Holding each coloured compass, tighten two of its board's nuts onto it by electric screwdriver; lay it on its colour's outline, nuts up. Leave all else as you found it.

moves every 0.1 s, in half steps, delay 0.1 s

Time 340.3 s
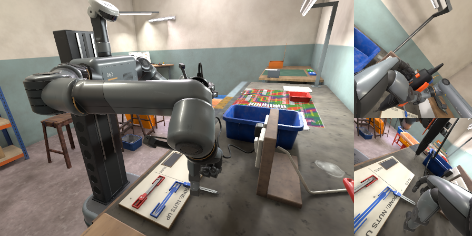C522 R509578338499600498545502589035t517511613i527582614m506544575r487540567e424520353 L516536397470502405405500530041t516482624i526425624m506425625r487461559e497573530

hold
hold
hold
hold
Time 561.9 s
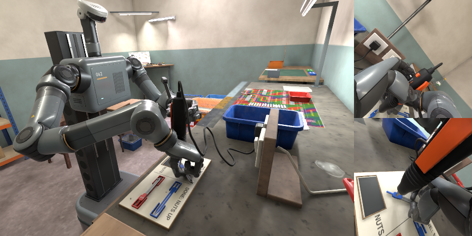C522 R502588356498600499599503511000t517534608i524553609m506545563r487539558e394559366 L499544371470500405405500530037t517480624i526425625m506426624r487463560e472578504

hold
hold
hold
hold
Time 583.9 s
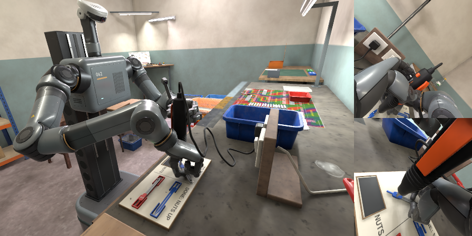C522 R502588356498600499599503511000t516534608i524553609m506545563r487539558e394559365 L499545370470500405405501530037t518480624i526425625m506426624r487463560e471578504

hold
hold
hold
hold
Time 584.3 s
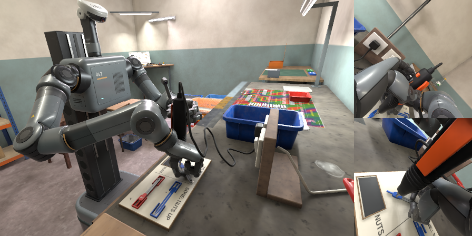C522 R502588356498600499599503511000t517534608i524553609m506545563r487539558e394559365 L499545370470500405405501530037t518480624i526425625m506426624r487463560e471578504

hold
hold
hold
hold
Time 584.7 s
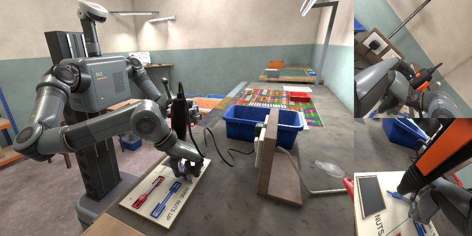C522 R502588356498600499599503511000t517534608i524553609m506545563r487539558e394559365 L499545370470500405405501530037t518480624i526425625m506426624r487463560e471578504

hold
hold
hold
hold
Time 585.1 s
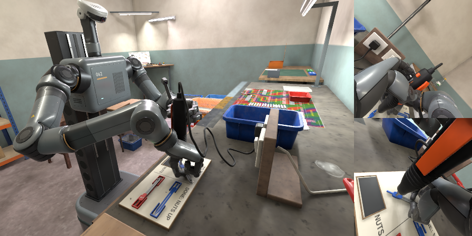C522 R502588356498600499599503511000t517534608i524553609m506545563r487539558e394559365 L499545370470500405405501530037t518480624i526425625m506426624r487463560e471578504

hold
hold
L498498500
hold
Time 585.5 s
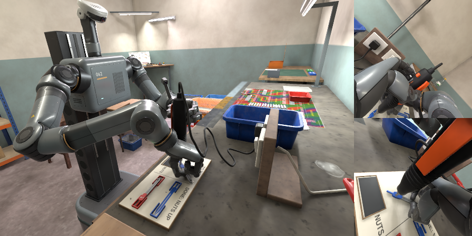C522 R502588356498600499599503511000t517534608i524553609m506545563r487539558e394559365 L499545370470500405405501530037t518480624i526425625m506426624r487463560e471578504

hold
hold
hold
hold
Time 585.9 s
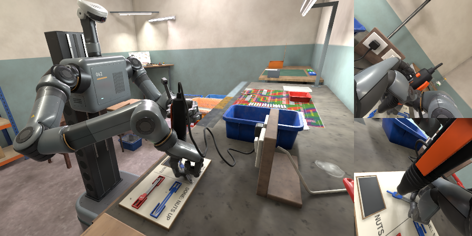C522 R502588356498600499599503511000t517534608i524553609m506545563r487539558e394559365 L499545370470500405405501530037t518480624i526425625m506426624r487463560e471578503

hold
hold
hold
hold
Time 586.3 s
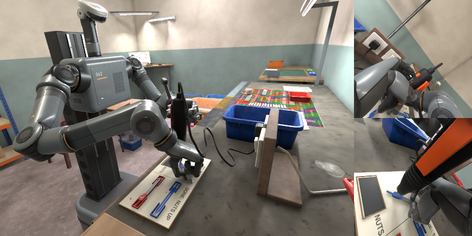C522 R502588356498600499599503511000t517534608i524553609m506545563r487539558e394559365 L499545370470500405405501530037t518480624i526425625m506426624r487463560e471578503

hold
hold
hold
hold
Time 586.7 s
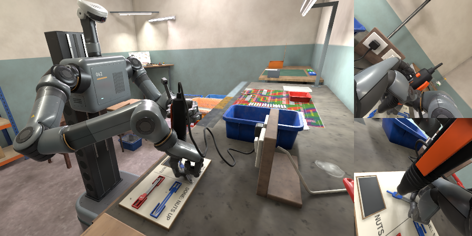C522 R502588356498600499599503511000t516534608i524553609m506545563r487539558e394559365 L499545370470500405405501530037t518480624i526425625m506426624r487463560e471578503

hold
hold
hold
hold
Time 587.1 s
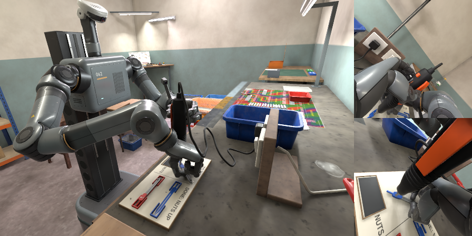C522 R502588356498600499599503511000t516534608i524553609m506545563r487539558e394559365 L499545370470500405405501530037t518480624i526425625m506426624r487463560e471578503

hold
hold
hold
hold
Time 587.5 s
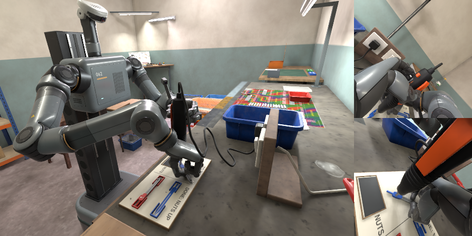C522 R502588356498600499599503511000t516534608i524553609m506545563r487539558e394559365 L499545370470500405405501530037t518480624i526425625m506426624r487463560e471578503

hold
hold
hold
L500496502
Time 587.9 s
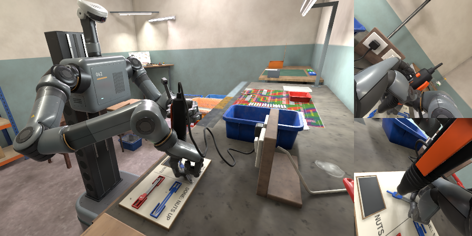C522 R502588356498600499599503511000t516534608i524553609m506545563r487539558e394559365 L499545370470500405405501530037t518480624i526425625m506426624r487463560e471578503

L500494502
L500492500
L500490500
hold
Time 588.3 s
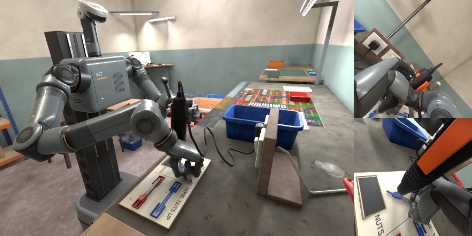C522 R502588356498600499599503511000t517534608i524553609m506545563r487539558e394559365 L499544370470500405405500530037t518480624i526425625m506426624r487463560e472578503

hold
hold
hold
hold
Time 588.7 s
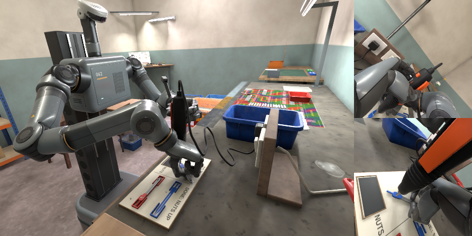C522 R502588356498600499599503511000t517534608i524553609m506545563r487539558e394559365 L499544370470500405405501530037t518480624i526425625m506426624r487463560e472578503

hold
hold
hold
hold
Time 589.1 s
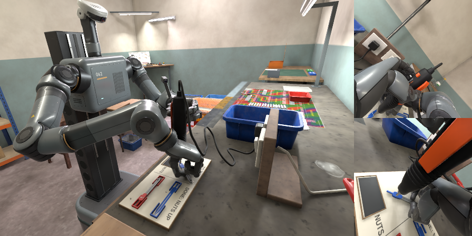C522 R502588356498600499599503511000t517534608i524553609m506545563r487539558e394559365 L499544370470500405405501530037t518480624i526425625m506426624r487463560e472578503

hold
hold
hold
hold
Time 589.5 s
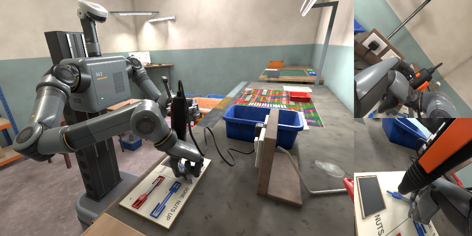C522 R502588356498600499599503511000t517534608i524553609m506545563r487539558e394559365 L499544370470500405405500530037t518480624i526425625m506426624r487463560e472578503

hold
hold
hold
hold
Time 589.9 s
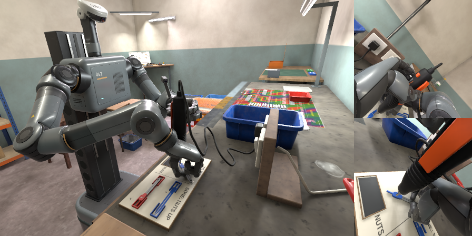C522 R502588356498600499599503511000t517534608i524553609m506545563r487539558e394559365 L499544370470500405405501530037t518480624i526425625m506426624r487463560e472578503

hold
hold
L496498502498500498500
L494500503496500496500
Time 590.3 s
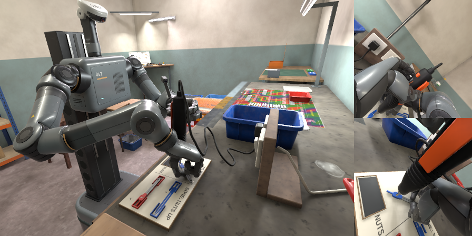C522 R502588356498600499599503511000t517534608i524553609m506545563r487539558e394559365 L499544370470500405405501530037t518480624i526425625m506426624r487463560e472578503

L494500503496500496500
L494500503
L496498502498500498500
hold
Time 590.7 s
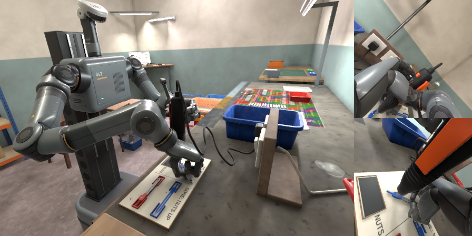C522 R502588356498600499599503511000t517534608i524553609m506545563r487539558e394559365 L498544371470499405405504530037t518480624i526425625m506426624r487463560e470579504

hold
hold
L500498502
hold
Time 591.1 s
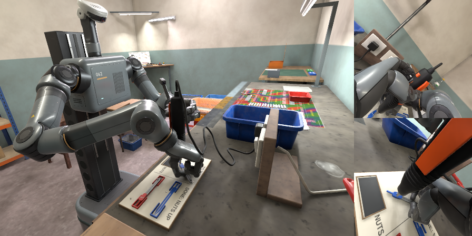C522 R502588356498600499599503511000t517534608i524553609m506545563r487539558e394559365 L498544371470499405405504530037t518480624i526425625m506426624r487463560e469579504

hold
hold
hold
hold
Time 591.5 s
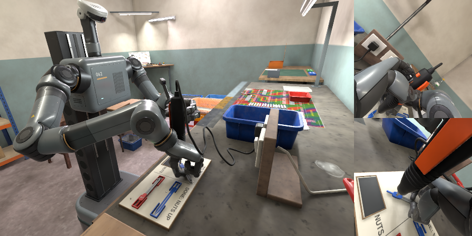C522 R502588356498600499599503511000t517534608i524553609m506545563r487539558e394559365 L498544371470499405405504530037t518480624i526425625m506426624r487463560e469580504

hold
hold
hold
hold
